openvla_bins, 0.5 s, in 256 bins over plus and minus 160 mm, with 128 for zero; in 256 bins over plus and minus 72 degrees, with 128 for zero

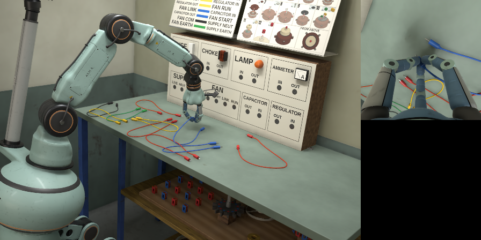R 64 -6 1777, 6 84 53, -52 48 -71, 6, tips 0 -10 144, 10 4 145, -11 5 146. Base. Camera 630, 7 -94 -34

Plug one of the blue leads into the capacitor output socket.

134 39 96 152 146 116 0 127 127 128 128 128 128 129 128 127 128 128 128
